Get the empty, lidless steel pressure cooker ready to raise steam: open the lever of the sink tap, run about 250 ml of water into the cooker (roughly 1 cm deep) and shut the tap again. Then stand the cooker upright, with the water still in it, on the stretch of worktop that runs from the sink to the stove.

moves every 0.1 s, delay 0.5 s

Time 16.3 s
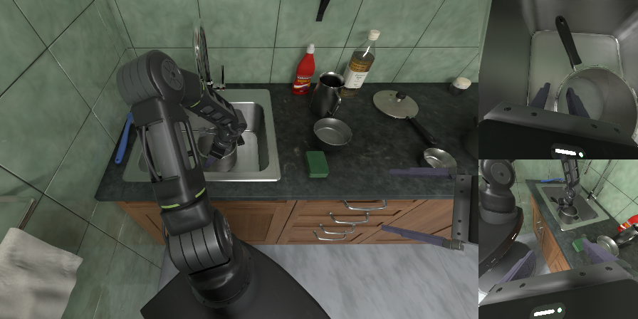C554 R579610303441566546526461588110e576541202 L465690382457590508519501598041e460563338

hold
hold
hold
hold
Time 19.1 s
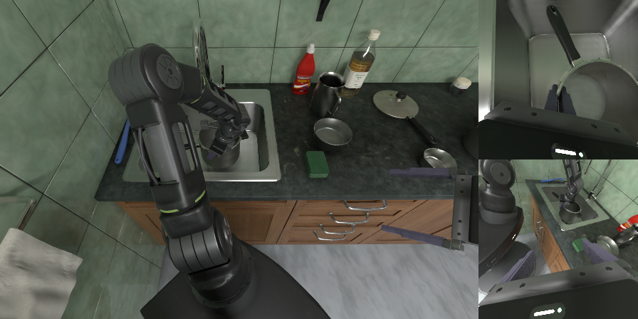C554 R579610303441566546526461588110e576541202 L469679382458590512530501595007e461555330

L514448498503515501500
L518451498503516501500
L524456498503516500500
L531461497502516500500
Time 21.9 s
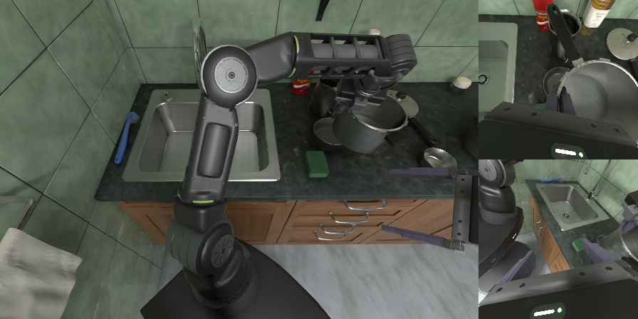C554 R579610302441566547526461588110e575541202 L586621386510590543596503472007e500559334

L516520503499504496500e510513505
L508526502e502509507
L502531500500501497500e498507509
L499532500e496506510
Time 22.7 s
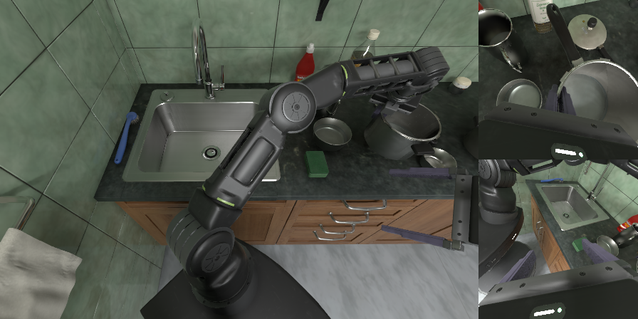C554 R579610302441566547526461588110e575541202 L615635390520589540587503450007e521575335

Le501503501
hold
L500501499
hold
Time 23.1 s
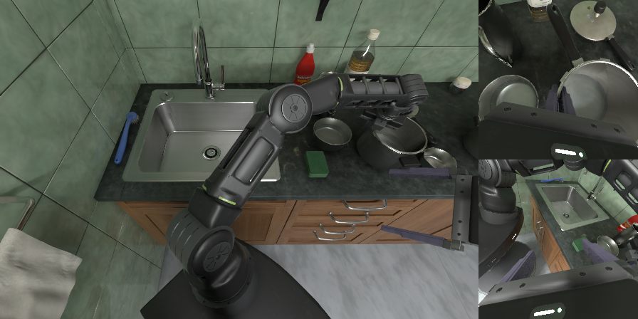C554 R579610302441566546526461588110e575541202 L615648390520589541586503450007e521578337

L499496499
hold
L499497499
hold
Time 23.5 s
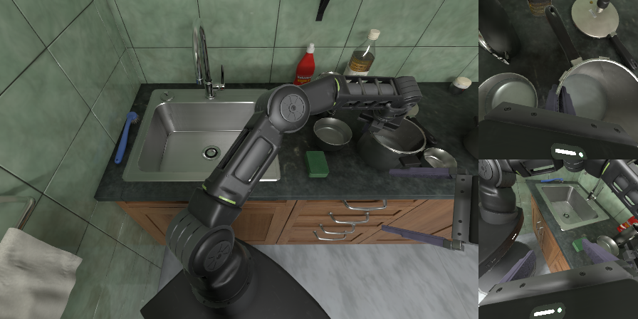C554 R579610302441566546526461588110e575541202 L615650390522590538586500450007e520578338

L499496499502500500500
L499496499
hold
hold
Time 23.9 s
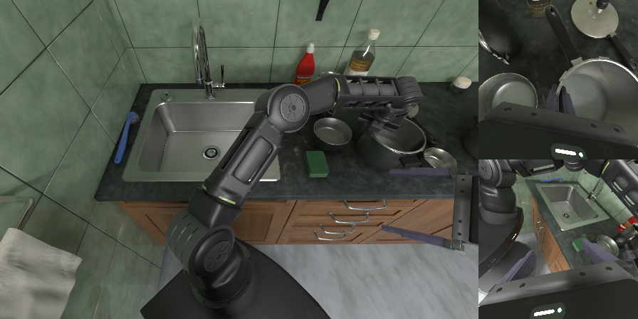C554 R579610302441566546526461588110e575541202 L615649390521590539586501450007e520578337

hold
L499500500499500499534
hold
L500498499501501499500
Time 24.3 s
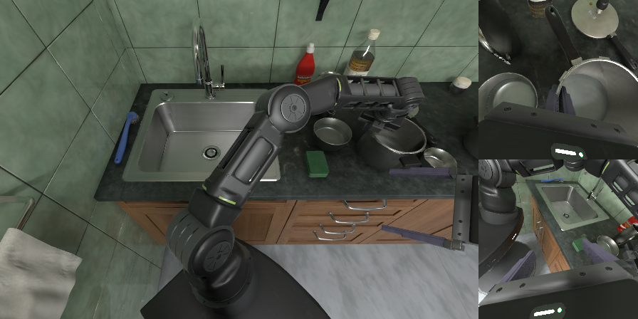C554 R579610302441566546526461588110e575541202 L615649390521589539587502450007e520578337

L499499499
hold
hold
hold
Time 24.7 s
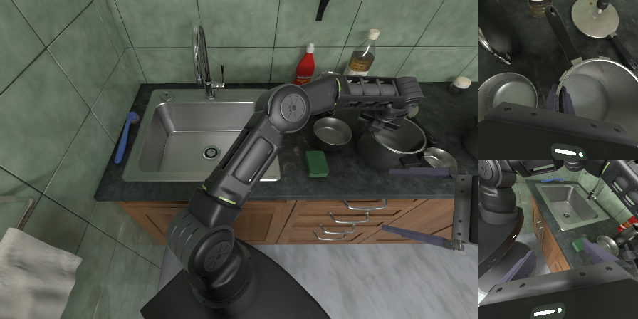C554 R579610302441566546526461588110e575541202 L615650390521590538587501450007e520578338

hold
L499495499499500500500
L499488498
L498477496499500500507
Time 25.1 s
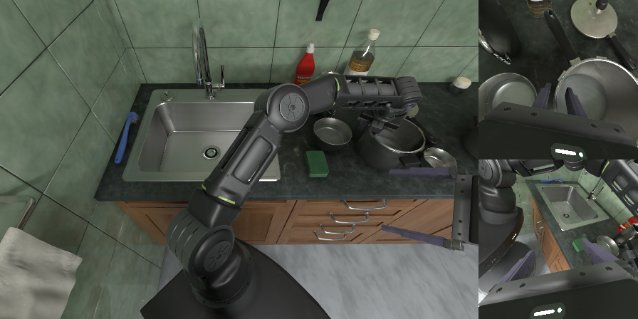C554 R579610303441566546526461588110e575541202 L615649390522590539586501450041e520578338

L496463494
L491458490500500500513
L483460485
L477467481500500500510
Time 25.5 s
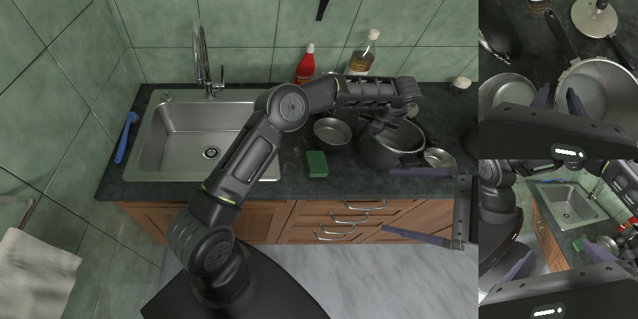C554 R579610303441566546526461588110e575541202 L615649390522590538586500450041e520578338

L472475478
L474483480
L481488485
L488494492
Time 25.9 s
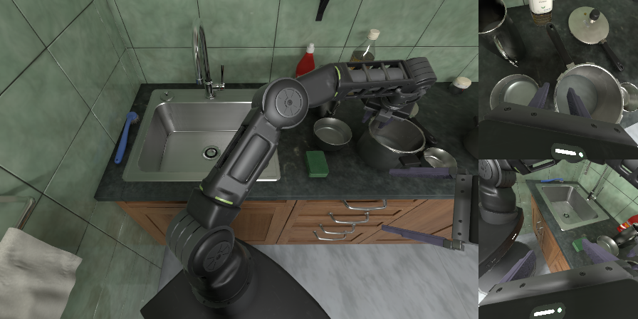C554 R579610302441566546526461588110e575541202 L612633387522590538586500450053e515569335

L495497497
hold
hold
hold
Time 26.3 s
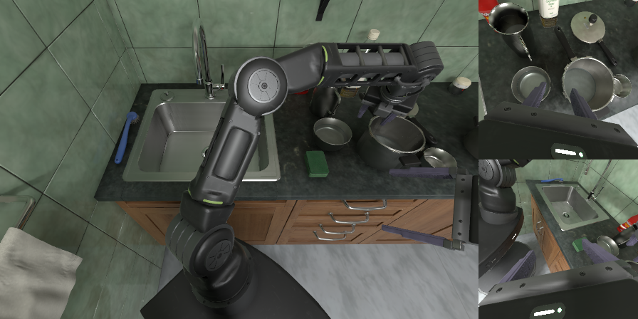C554 R579610303441566546526461588110e576541202 L603623379523590538586500449059e505560333

hold
hold
L499500500
hold
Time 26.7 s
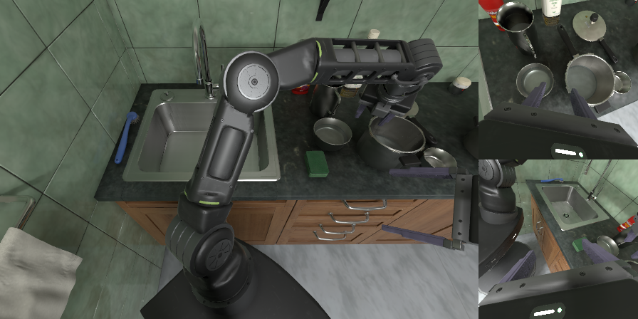C554 R579610303441566546526461588110e575541202 L600621377522590538586500450059e502558332

hold
hold
L499499499
hold
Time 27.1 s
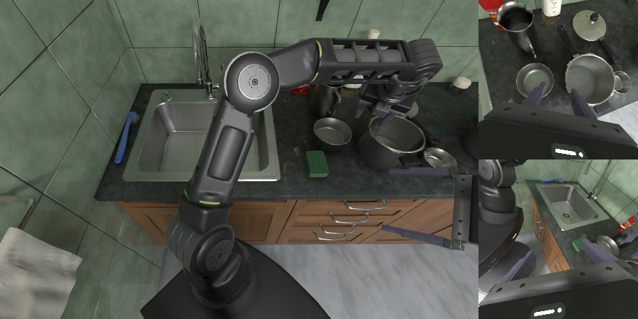C554 R579610303441566546526461588110e575541202 L600621377522590538586500450059e502558332

hold
hold
hold
hold
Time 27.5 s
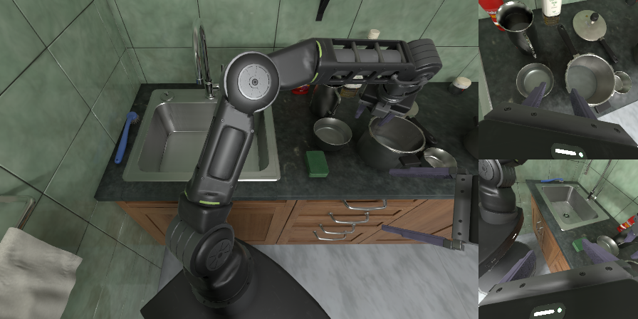C554 R579610303441566546526461588110e575541202 L600622377522590538586500450059e502559332

hold
hold
hold
hold
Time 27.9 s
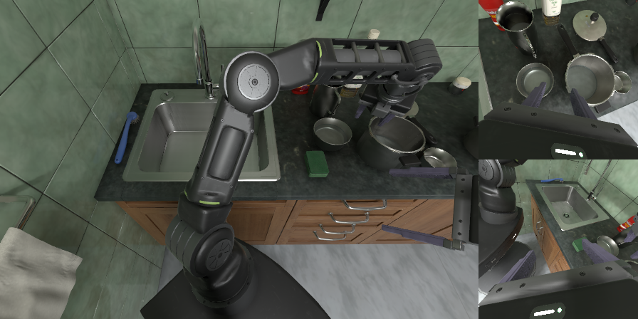C554 R579610303441566546526461588110e575541202 L600622377522590538586500450059e502558332

hold
hold
hold
hold
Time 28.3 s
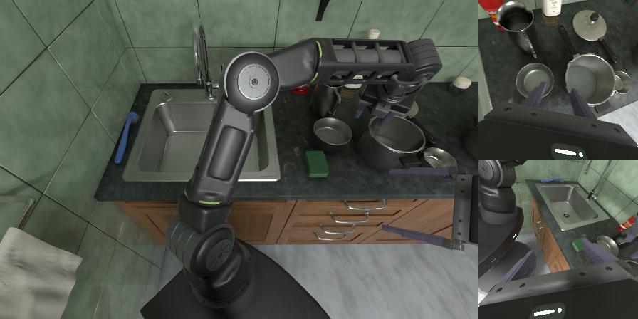C554 R579610303441566546526461588110e575541202 L600622377522590538586500450059e502558332

hold
hold
hold
hold
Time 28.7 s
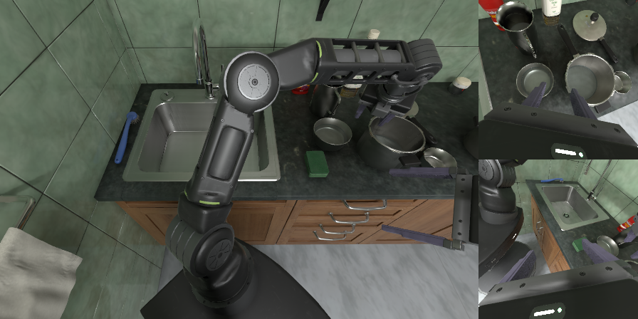C554 R579610303441566546526461588110e575541202 L600622377522590538586500450059e502558332

done
